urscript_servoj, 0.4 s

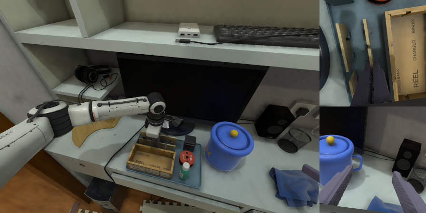R joints -36 35 45 127 86 -52 -35, 418 -392 225, 84 34 -42, 38 -93 0, 81. L joints 66 26 -83 84 69 -85 -33, 489 120 45, 0 0 -100, -100 0 0, 4. Torso joints 389. Base. Head 14 42. Camera 151 20 605, 72 18 -67, 24 -97 0
servoj([-0.6301, 0.6163, 0.7796, 2.2210, 1.4934, -0.9070, -0.6106]) # right
rq_move(94) # right
servoj([1.1543, 0.4558, -1.4408, 1.4634, 1.2060, -1.4796, -0.5673]) # left
rq_move(247) # left
set_torso([0.389])
set_base([0.000, 0.000, 0.0000])
set_head([0.2441, 0.7334])

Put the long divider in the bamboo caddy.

servoj([1.2195, 0.4768, -1.3942, 1.5326, 1.2606, -1.5745, -0.5397]) # left
rq_move(255) # left
set_base([0.000, 0.000, 0.0002])
